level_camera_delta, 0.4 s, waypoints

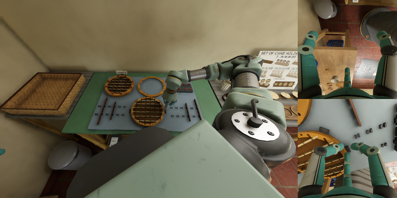R 132 576 390, 1 100 3, 57 2 -82, 22, tips 0 -19 146, 16 10 147, -16 9 147. L -515 328 10, 0 100 0, 86 0 51, 142, tips 0 82 147, 71 -41 147, -71 -41 147. Base. Head -30 53. Camera 645, 0 80 60, 100 0 0

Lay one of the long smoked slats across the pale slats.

R639501480498435499499t500500500i500500500m500500500 L500500500500500500500 B500500500
